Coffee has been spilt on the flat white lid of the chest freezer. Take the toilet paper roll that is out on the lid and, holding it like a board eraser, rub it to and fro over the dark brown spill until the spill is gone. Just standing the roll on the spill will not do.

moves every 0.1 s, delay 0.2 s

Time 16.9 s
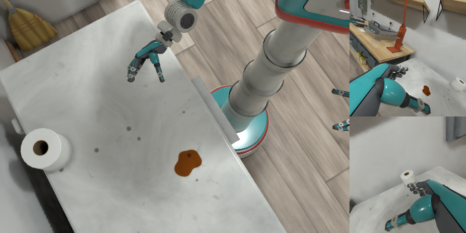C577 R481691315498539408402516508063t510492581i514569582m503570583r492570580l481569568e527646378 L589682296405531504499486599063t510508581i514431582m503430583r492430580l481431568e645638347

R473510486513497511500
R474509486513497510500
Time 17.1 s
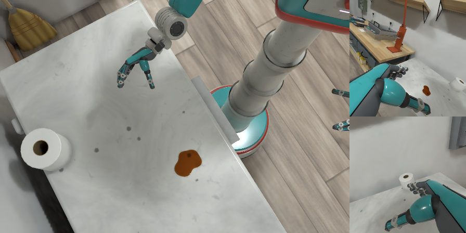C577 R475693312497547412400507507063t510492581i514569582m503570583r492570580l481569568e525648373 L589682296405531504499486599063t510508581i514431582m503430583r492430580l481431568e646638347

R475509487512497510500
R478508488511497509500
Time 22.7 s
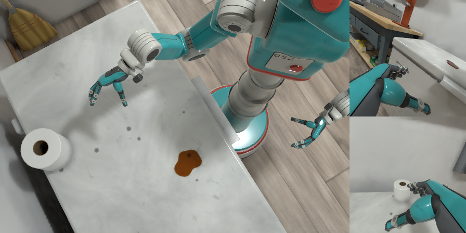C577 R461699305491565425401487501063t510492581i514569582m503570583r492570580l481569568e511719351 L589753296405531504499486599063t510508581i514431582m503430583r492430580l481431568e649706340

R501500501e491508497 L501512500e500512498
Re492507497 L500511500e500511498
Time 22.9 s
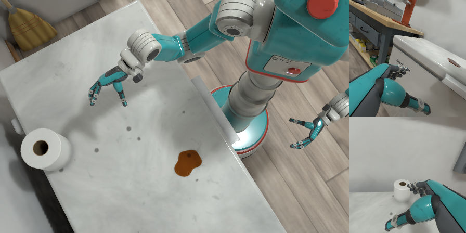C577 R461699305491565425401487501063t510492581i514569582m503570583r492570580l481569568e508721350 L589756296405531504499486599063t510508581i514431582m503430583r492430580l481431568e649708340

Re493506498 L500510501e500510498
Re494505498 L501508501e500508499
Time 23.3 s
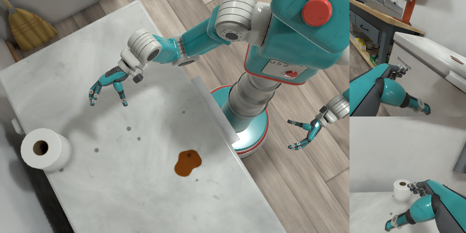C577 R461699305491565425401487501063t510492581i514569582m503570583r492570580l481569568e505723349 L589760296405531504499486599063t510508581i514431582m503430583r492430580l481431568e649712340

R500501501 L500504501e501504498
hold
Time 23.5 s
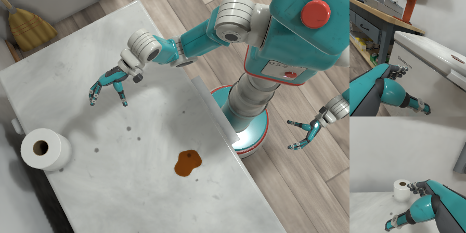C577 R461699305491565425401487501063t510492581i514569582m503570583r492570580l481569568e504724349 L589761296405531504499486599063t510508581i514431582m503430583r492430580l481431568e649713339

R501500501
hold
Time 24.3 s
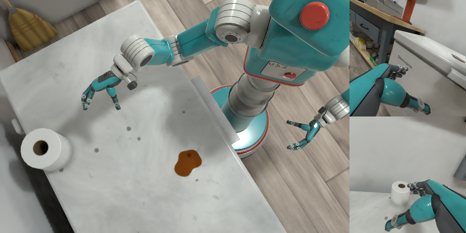C577 R451702300485574435403475494063t510492581i514569582m503570583r492570580l481569568e500721349 L589762296405531504499486599063t510508581i514431582m503430583r492430580l481431568e650714339

R471510485514496513500
R471511485514496512500
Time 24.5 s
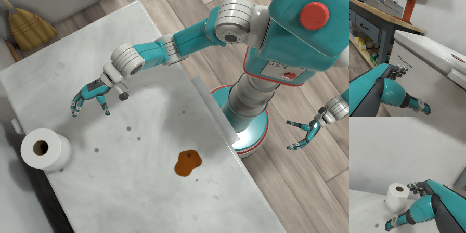C577 R446704297481578441406469490063t510492581i514569582m503570583r492570580l481569568e497719349 L589762296405531504499486599063t510508581i514431582m503430583r492430580l481431568e650714339

R471513484514497512500
R472515485514497512500
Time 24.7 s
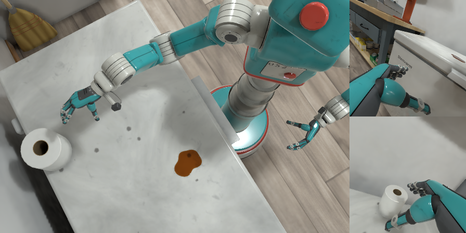C577 R440706294475582448409462483063t510492581i514569582m503570583r492570580l481569568e494716348 L589762296405531504499486599063t510508581i514431582m503430583r492430580l481431568e650714339

R473516486514497513500
R474517487514497512500
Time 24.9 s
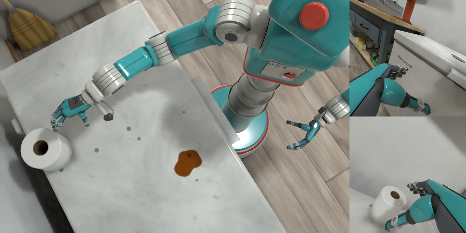C577 R432711290467585459415455475063t510492581i514569582m503570583r492570580l481569568e492713346 L589762296405531504499486599063t510508581i514431582m503430583r492430580l481431568e650714339

R477517488513497511500
R483515491512497510500
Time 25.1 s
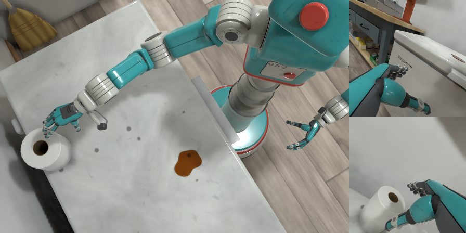C577 R427713288462586465418451470063t510492581i514569582m503570583r492570580l481569568e490710343 L589762296405531504499486599063t510508581i514431582m503430583r492430580l481431568e650714339

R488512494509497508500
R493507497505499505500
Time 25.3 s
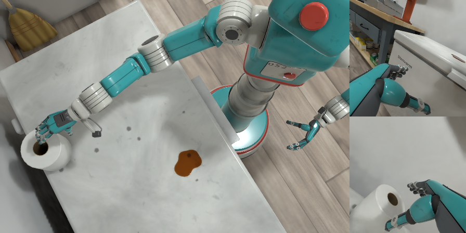C577 R422718285455585473424448462063t510492581i514569582m503570583r492570580l481569568e489708339 L589762296405531504499486599063t510508581i514431582m503430583r492430580l481431568e650714339

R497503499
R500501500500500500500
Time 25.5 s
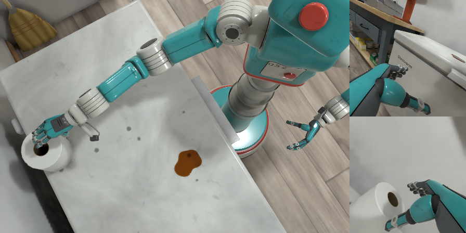C577 R420719285452584475426446460063t510492581i514569582m503570583r492570580l481569568e489707338 L589762296405531504499486599063t510508581i514431582m503430583r492430580l481431568e650714339

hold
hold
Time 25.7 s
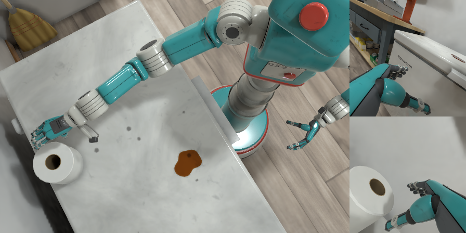C577 R420719284453585475426447460063t510492581i514569582m503570583r492570580l481569568e489706337 L589762296405531504499486599063t510508581i514431582m503430583r492430580l481431568e650714339

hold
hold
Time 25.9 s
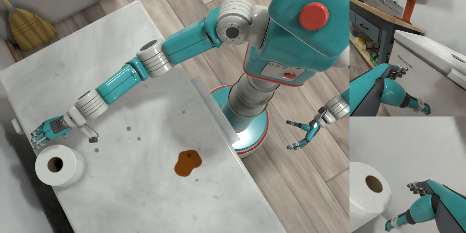C577 R420719284453585475426447460063t510492581i514569582m503570583r492570580l481569568e489706337 L589762296405531504499486599063t510508581i514431582m503430583r492430580l481431568e650714339

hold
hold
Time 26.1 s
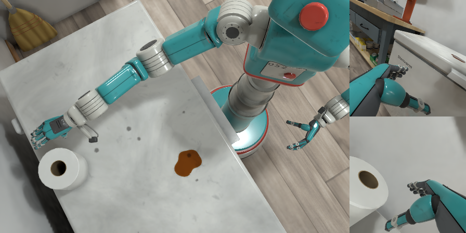C577 R420719284453585475426447460063t510492581i514569582m503570583r492570580l481569568e489706337 L589762296405531504499486599063t510508581i514431582m503430583r492430580l481431568e650714339

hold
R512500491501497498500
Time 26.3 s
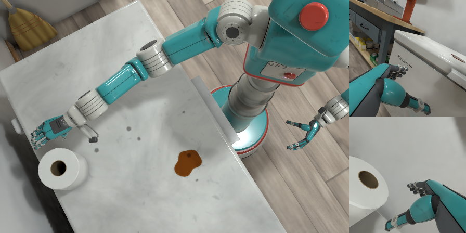C577 R420719284453585475425447460063t510492581i514569582m503570583r492570580l481569568e489706337 L589762296405531504499486599063t510508581i514431582m503430583r492430580l481431568e650714339

R522501481502494496500
R526502477503493494500
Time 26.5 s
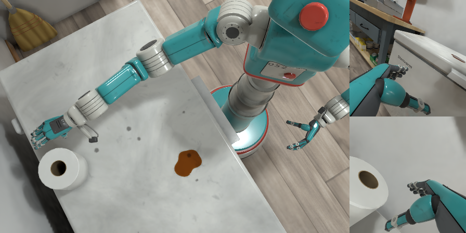C577 R423720282455586475426449457063t510492581i514569582m503570583r492570580l481569568e489707337 L589762296405531504499486599063t510508581i514431582m503430583r492430580l481431568e650714339

R525505477503493494500
R518514483502495496500
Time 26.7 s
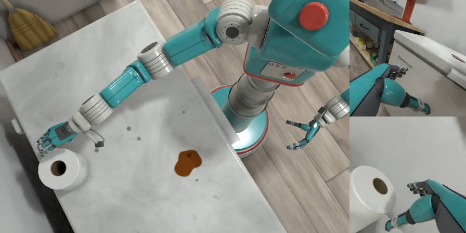C577 R429721277460588475426453452063t510492581i514569582m503570583r492570580l481569568e490707335 L589762296405531504499486599063t510508581i514431582m503430583r492430580l481431568e650714339

R510521490501497498500
R504523496
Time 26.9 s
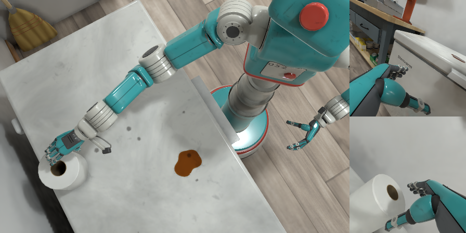C577 R432724273463590475426455449063t510492581i514569582m503570583r492570580l481569568e491708333 L589762296405531504499486599063t510508581i514431582m503430583r492430580l481431568e650714339

R501521499500499500500
R501517501
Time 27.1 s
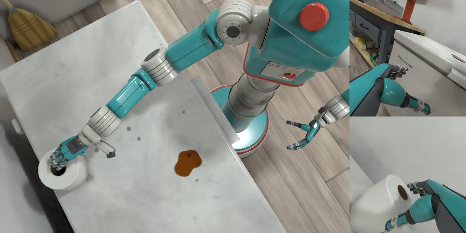C577 R432729272464590475426456449063t510492581i514569582m503570583r492570580l481569568e492709332 L589762296405531504499486599063t510508581i514431582m503430583r492430580l481431568e650714339

R502512502
R507506506
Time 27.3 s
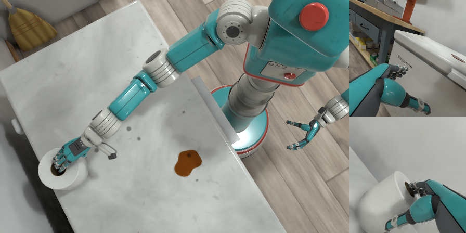C577 R432733272464590474427456448063t510492581i514569582m503570583r492570580l481569568e493710331 L589762296405531504499486599063t510508581i514431582m503430583r492430580l481431568e650714339

R514501510
R520500514
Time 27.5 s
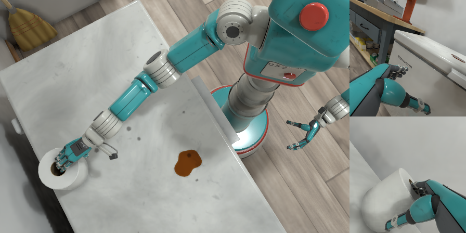C577 R433734273464590474427456448063t510492581i514571581m503570583r492570580l481569568e494711332 L589762296405531504499486599063t510508581i514431582m503430583r492430580l481431568e650714339

R523500516i500497501
R523500517
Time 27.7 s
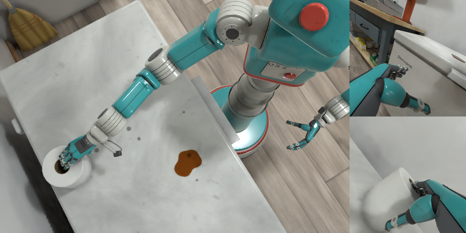C577 R437734276464590474427456448063t510492581i514572581m503570583r492570580l481569568e495715337 L589762296405531504499486599063t510508581i514431582m503430583r492430580l481431568e650714339

R522500516i500496501
R520500514i500497501
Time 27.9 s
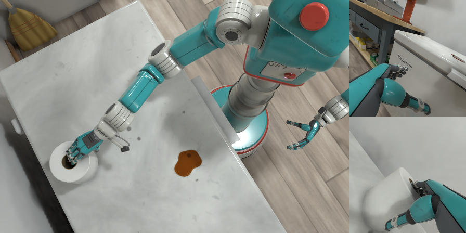C577 R443734280464590474427456448063t510492581i514571582m503570583r492571580l481569567e497718342 L589762296405531504499486599063t510508581i514431582m503430583r492430580l481431568e650714339

R516498512i500497501
R509487507500501499500
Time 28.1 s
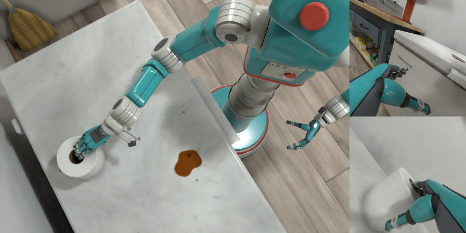C577 R446734282464590474427456448063t510492581i514570582m503570583r492571580l481569567e498720346 L589762296405531504499486599063t510508581i514431582m503430583r492430580l481431568e650714339

R504476503499503499500e493494500
R501471501498508498500i500501500
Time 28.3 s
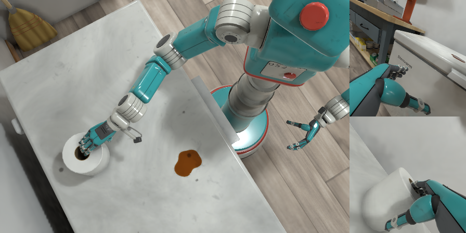C577 R448732283464590474426456449063t510492581i514568582m503570583r492570580l481569567e499720348 L589762296405531504499486599063t510508581i514431582m503430583r492430580l481431568e650714339

R498471500496512496500
R491475499495515495500
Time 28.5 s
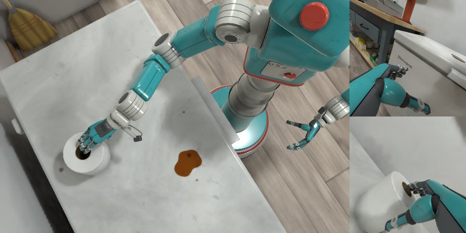C577 R448726284464590475423456453063t510492581i514568582m503570583r492570580l481569567e497719347 L589762296405531504499486599063t510508581i514431582m503430583r492430580l481431568e650714339

R484481497494515495500
R478491496495515495500
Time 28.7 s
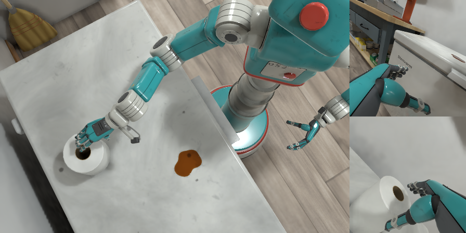C577 R446720283465590476417458463063t510492581i514569582m503570583r492570580l481569567e496717343 L589762296405531504499486599063t510508581i514431582m503430583r492430580l481431568e650714339

R474499496495515496500
R474503496495514496500
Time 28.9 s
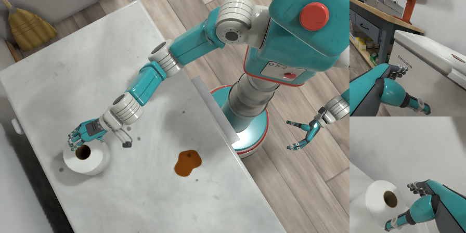C577 R440718282466591476411461478063t510492581i514569582m503570583r492570580l481569567e495715338 L589762296405531504499486599063t510508581i514431582m503430583r492430580l481431568e650714339

R477503496496512496500
R483502497496510497500
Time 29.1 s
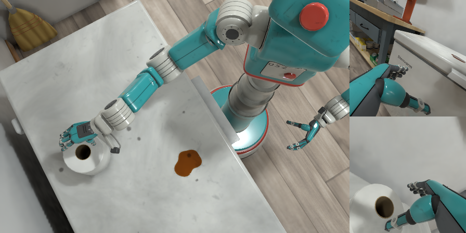C577 R436719281466591476408462486063t510492581i514569582m503570583r492570580l481569567e495713333 L589762296405531504499486599063t510508581i514431582m503430583r492430580l481431568e650714339

R488501498497508498500
R493501499498505499500
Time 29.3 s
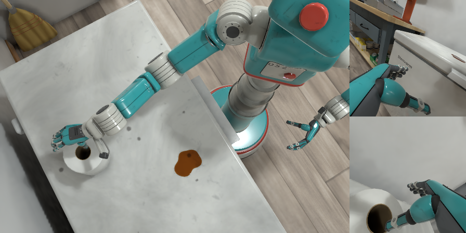C577 R432720280467591476407465494063t510492581i514569582m503570583r492570580l481569567e494710329 L589762296405531504499486599063t510508581i514431582m503430583r492430580l481431568e650714339

R496500500
hold
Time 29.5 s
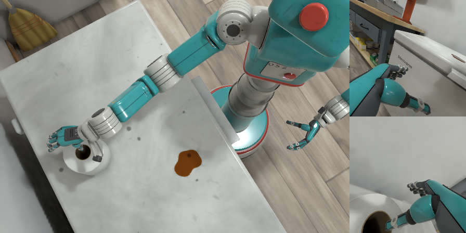C577 R430720280467591476406465498063t510492581i514569582m503570583r492570580l481569567e494708327 L589762296405531504499486599063t510508581i514431582m503430583r492430580l481431568e650714339

hold
hold
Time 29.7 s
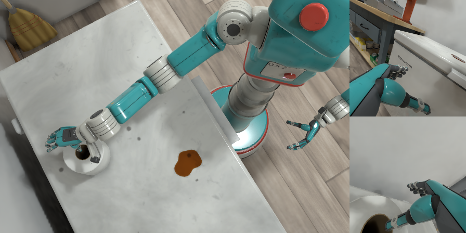C577 R429720279467591476406465499063t510492581i514569582m503570583r492570580l481569567e494708327 L589762296405531504499486599063t510508581i514431582m503430583r492430580l481431568e650714339

R500512500
R499523499501500500500
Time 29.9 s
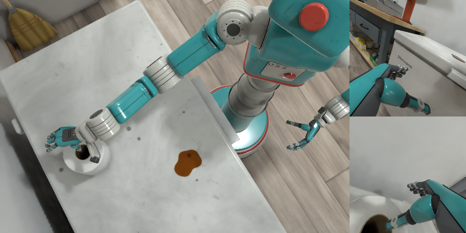C577 R429721279467591476406465499063t510492581i514569582m503570583r492570580l481569567e494708327 L589762296405531504499486599063t510508581i514431582m503430583r492430580l481431568e650714339

R500526499
R501522499
